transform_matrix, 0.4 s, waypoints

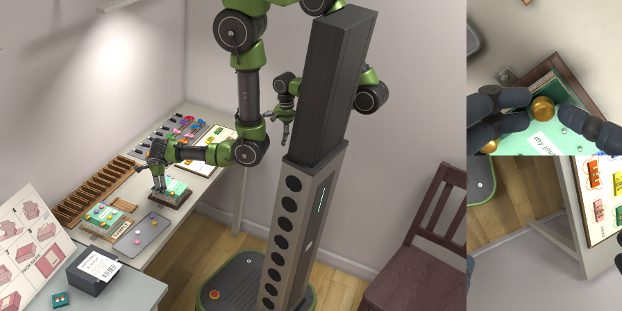R 189 -221 189, 41 0 -91, 91 0 41, 126, tips 0 -75 146, 12 74 147, -12 74 147. L 378 260 55, -2 0 -100, 87 -49 -1, 21, tips 0 20 129, 12 -19 131, -12 -19 131. Base. Camera -586 1140 1179, 47 -66 -59, -78 -62 8
right matrix: 0.000 0.913 0.407 0.189 1.000 0.000 -0.002 -0.221 -0.002 0.407 -0.913 0.189; gripper: 0.126; thumb: 0.000 -0.075 0.146; index: 0.012 0.074 0.147; middle: -0.012 0.074 0.147
left matrix: 0.494 0.869 -0.016 0.378 0.870 -0.494 0.001 0.260 -0.007 -0.015 -1.000 0.055; gripper: 0.021; thumb: 0.000 0.020 0.129; index: 0.012 -0.019 0.131; middle: -0.012 -0.019 0.131
base: 0.000 0.000 0.000

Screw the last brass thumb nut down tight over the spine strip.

right matrix: 0.000 0.914 0.407 0.190 1.000 0.000 -0.001 -0.221 -0.001 0.407 -0.914 0.189
left matrix: 0.142 0.990 0.002 0.379 0.990 -0.142 0.001 0.260 0.001 0.002 -1.000 0.056; middle: -0.012 -0.018 0.131
